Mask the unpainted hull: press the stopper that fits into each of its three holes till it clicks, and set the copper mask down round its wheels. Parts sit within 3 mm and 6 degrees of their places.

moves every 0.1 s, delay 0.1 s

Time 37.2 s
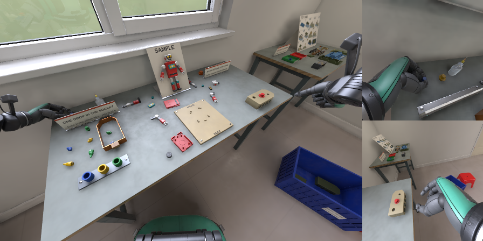C549 R615567344493572569599500510015t515525624i515569626m507543574r490540566l479539560e631525233 L369608356562568538553500415001t516465623i517442624m506457570r490460561l479460556e383564239 E498536

L512453496500499500500e485468483
L524453498500496500500m500500497r500499497l500499498e484458482
L537461501500493500500e487456483
L549471503500491500500i501508498m500500497l500499498e492464487
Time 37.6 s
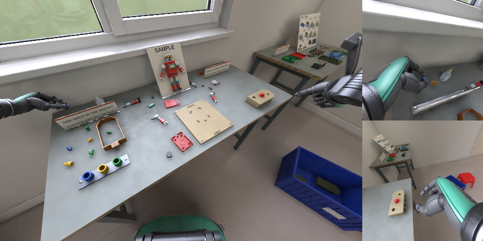C549 R615567344493572569599500510015t515525624i515569626m507543574r490540566l479539560e631524233 L373591354561568540555500416001t516465623i517442624m506456567r490460558l479460553e378552233 E498536

L555480504500490499500m500499498r499499499
L558487506501490498500
L557493507501490499500t501490498i501509497m500499499r499499499l500499499
L557495508500489499500
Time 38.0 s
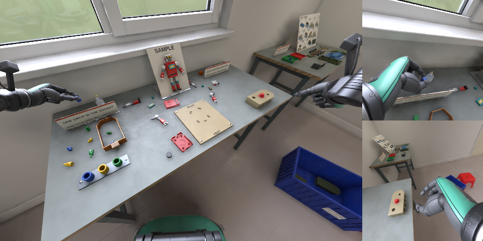C549 R615567344493572569599500510015t515525624i515569626m507543574r490540566l479539560e631525233 L394582356556569547565500424001t516465623i516442625m506456564r490458557l478459551e376542230 E498536

L556497508500489500500
L556497508501490500500
L557499508501493500500
L557499507
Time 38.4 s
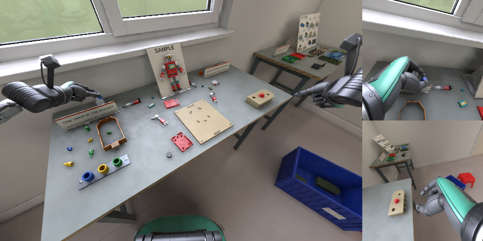C549 R615567344493572569599500510015t515525624i515569626m507543574r490540566l479539560e631525233 L416581359548568555575500434001t516465624i516442625m506455563r490458556l478458551e380556237 E498536

L557499507500499500500
L557499506e527525532
L557500505e529522532
L557501504e531519531
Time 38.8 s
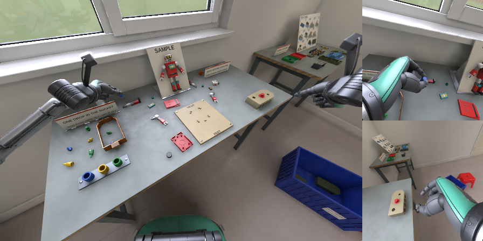C549 R615567344493572569599500510015t515525624i515569626m507543574r490540566l479539560e631525233 L442580363547568557577500436001t516465624i516442625m506455563r490458556l478458551e393572253 E498536

L555500504e533517530
L548500504e530512526
L538500503e525509520
L522500501e515504511
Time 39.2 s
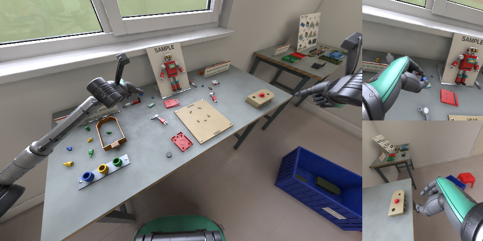C549 R615567344493572569599500510015t515525624i515569626m507543574r490540566l479539560e631524233 L460580364547568557577500436001t516465624i516442625m506455563r490458556l478458551e402576261 E498536

hold
L500500500
hold
hold
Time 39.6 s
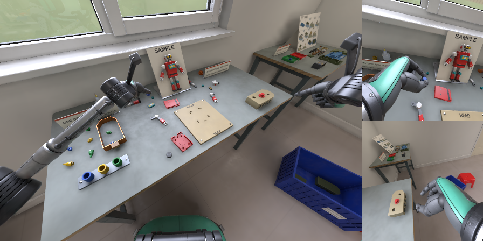C549 R615567344493572569599500510015t515525624i515569626m507543574r490540566l479539560e631525233 L466580365547568557577500436001t516465624i516442625m506455563r490458556l478458551e406577264 E498536

hold
hold
B500499500
B501495498
B504487495
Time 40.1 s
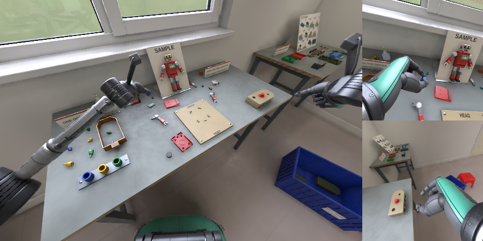C549 R615566344493572569599500510015t515525624i515569626m507543574r490540566l479539560e632525233 L466580365547568557577500436001t516465624i516442625m506455563r490458556l478458551e406577264 E498536

B507476490
B510465486
B511455483
B513448480
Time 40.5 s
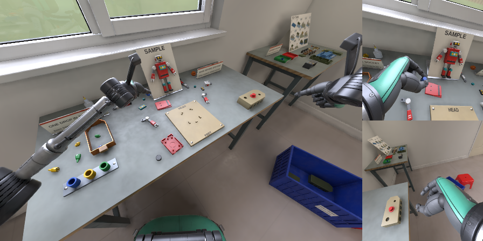C549 R615567344493572569599500510015t515525624i515569626m507543574r490540566l479539560e632525233 L466581365547568556577500436001t516465624i516442625m506455563r490458556l478458551e406577264 E498536

L502499500500499500500 B515441477
B517436474
L501500500 B518431473
B518429472
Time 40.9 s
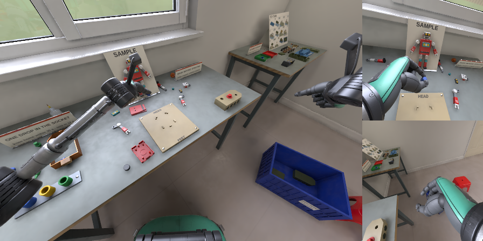C549 R615566344493572569599500510015t515525624i515569626m507543574r490540566l479539560e628525233 L466580365547568557578500437001t516465624i516442625m506455563r490458556l478458551e403578262 E498536

B518428472
B518429472
B517431473
B516435474
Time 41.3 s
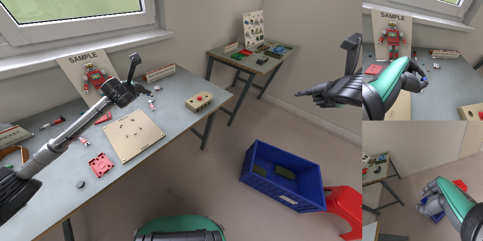C549 R615567344493572569599500510015t515525624i515569626m507543574r490540566l479539560e628525233 L466580365546568557578500437001t516465624i516442625m506455563r490458556l478458551e402578262 E498536

B515440477
B514447479
B512455483
B509465486
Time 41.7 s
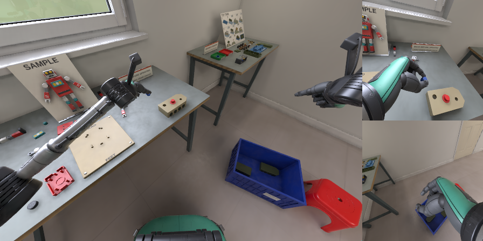C549 R615567344493572569599501510015t515525624i515569626m507543574r490540566l479539560e628524233 L466580364546568557578500437001t516465624i516442625m506455563r490458556l478458551e403578263 E498536

B507474490
B504485493
hold
hold
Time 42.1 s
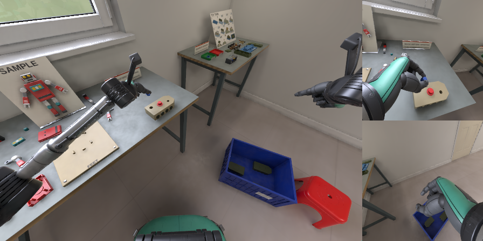C549 R615567344492572569599501510015t515525624i515569626m507543574r490540566l479539560e630524233 L466580365546568557578500437001t516465624i516442625m506455563r490458556l478458551e405578264 E498536

hold
hold
hold
E501500
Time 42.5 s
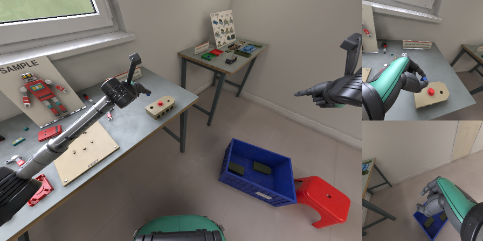C549 R615567344493572569599500510015t515525624i515569626m507543574r490540566l479539560e631525233 L466580365547568557578500437001t516465624i516442625m506455563r490458556l478458551e406578264 E498536

E514499
E541498
E577497
E608496
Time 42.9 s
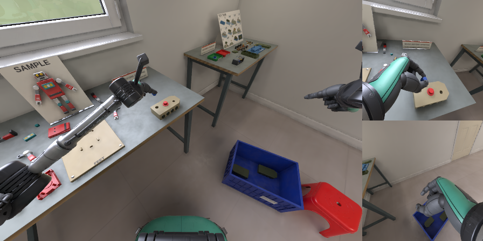C549 R623567336498572569600500503015t515525624i515569626m507543574r490540566l479539560e631525224 L476581367551568553573500431001t516465624i516442625m506455563r490458556l478458551e409578271 E502536

E626496
Lt502490496r500499500 E625496
E604496
E569497
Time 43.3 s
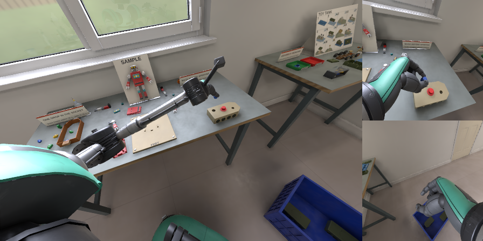C546 R657568269530572563590500457015t515525624i515569626m507543574r490540566l479539560e614526166 L541582364569568524533500406001t516465624i516442625m506455563r490458556l478458551e438579310 E530535

hold
hold
hold
hold
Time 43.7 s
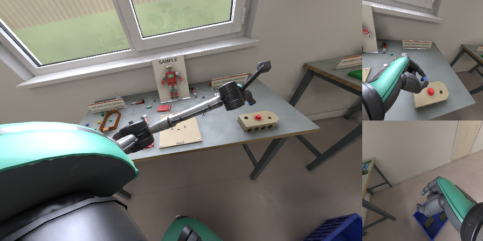C544 R662569242540572556581500442015t515525624i515569626m507543574r490540566l479539560e600526148 L563582355572568512516500401001t517465624i516442625m506455563r490457556l478458551e452579320 E540534

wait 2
L500510501
L499521502
L499531502
L499533502
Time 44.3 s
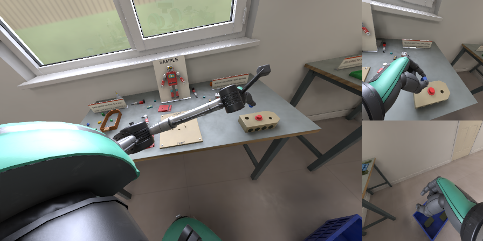C544 R662569241540572556581500442015t515525624i515569626m507543574r490540566l479539560e600527147 L564586356572568512516500401001t517465624i516442625m506455563r490457556l478458551e452581319 E540534

L500529502
L500522501e496503497
L500511500t500490497e498500499
hold
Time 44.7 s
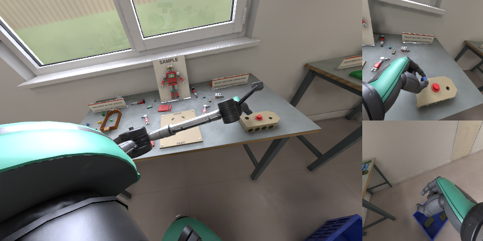C544 R662569241540572556581500442015t515525624i515569626m507543574r490540566l479539560e600526147 L564598356573568511516500401001t517465624i516442625m506455563r490457556l478458551e450584316 E540534

hold
hold
L500500500
hold
hold
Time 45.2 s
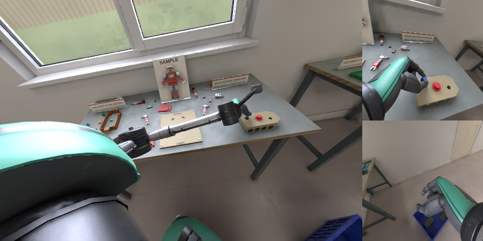C544 R662569241540572556581500442015t515525624i515569626m507543574r490540566l479539560e600527147 L564599357573568512516500401001t516465624i516442625m506455563r490457556l478458551e450584316 E540534

hold
hold
L499499500
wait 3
L499503497
L499506495
L499508495
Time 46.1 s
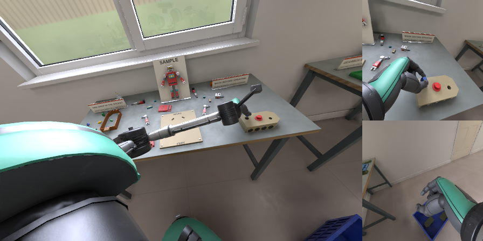C544 R662569241540572556581500442015t515525624i515569626m507543574r490540566l479539560e600527147 L564599356573568512516500401001t516465624i516442625m506455563r490457556l478458551e449584316 E540534

L500508498t500492498i501507498
L500507500t500497499i500502499
L500506500t500501500i500499500
Li500499500
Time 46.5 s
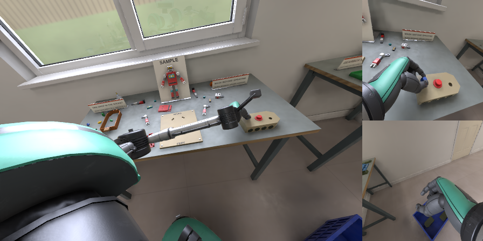C544 R662569241540572556581500442015t515525624i515569626m507543574r490540566l479539560e600527147 L563602355573568512516500401002t516465624i516441625m506455563r490457556l478458551e449585315 E540534

Lt500502500i500499500
Lt500502500i500498500
Lt501503500i500497500
L500495499t500502500m500500502r500501502l500501501
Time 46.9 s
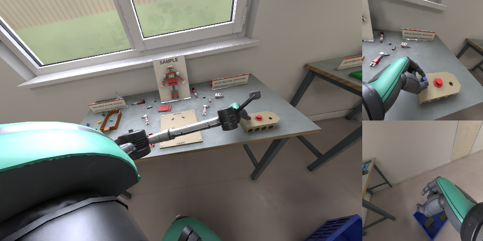C544 R662569241540572556581500442015t515525624i515569626m507543574r490540566l479539560e600527147 L563603355573568512516500401005t516468624i516440625m506455563r490457556l478458551e449585315 E540534

L500491498t499502500i499498500m500502504r500501504l500502504
L500489495i499498500m500502505l501503504
L501491492m500502505r500501506l501501505
L501495490t500501500m500500507
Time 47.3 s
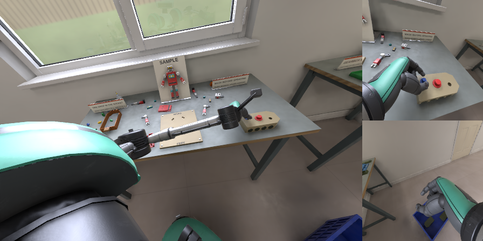C544 R662569241540572556581500442015t515525624i515569626m507543574r490540566l479539560e600527147 L563600354573568512516500401008t515470624i515436625m507457567r490458559l478460554e449585315 E540534

L501499491r500501505l500500503
L501503494r500500502
L500505498r500500502l500500502
L500507500
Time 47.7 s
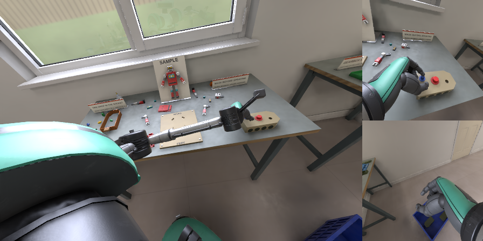C544 R662569241540572556581500442015t515525624i515569626m507543574r490540566l479539560e600527147 L564600351573568512516500401009t515471624i515435625m507457573r490460565l478461558e449586315 E540534

L500509500l501500501
L500512500
L500515499e498501500
L500515499i498498501
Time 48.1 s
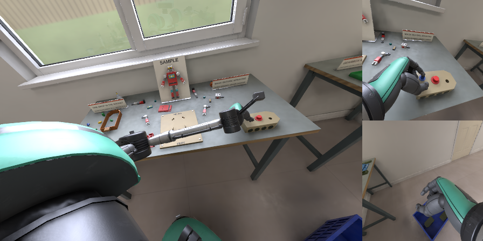C544 R662569241540572556581500442015t515525624i515569626m507543574r490540566l479539560e601527148 L564601352573567513516501401009t515471624i516437625m507457574r490459566l479461559e450586314 E540534

hold
Li497497501
Li497496501
hold
L501511499i496495501
L501506499
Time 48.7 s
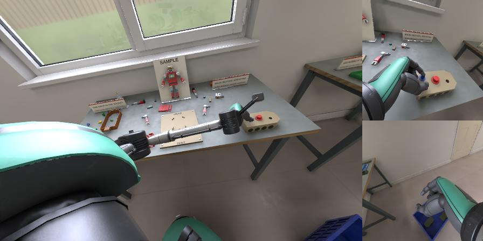C544 R662569241540572556581500442015t515525624i515569626m507543574r490540566l479539560e601527148 L564601352574566513516502401009t515471624i516437625m507457574r490459566l479461559e449586315 E540534

L501500499
L500493500
L495486503t500503501i497493501
L485479509i498495500
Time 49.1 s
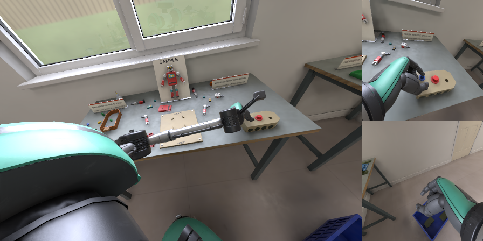C544 R662569241540572556581500442015t515525624i515569626m507543574r490540566l479539560e600526147 L564600351573568512516500401010t515471624i515434626m507457574r490459566l479461559e449585315 E540534

L471482515t500503500i500500499
L458489522e458480506
L450495527500499500500e451475504
L447497529500496500500e451473500
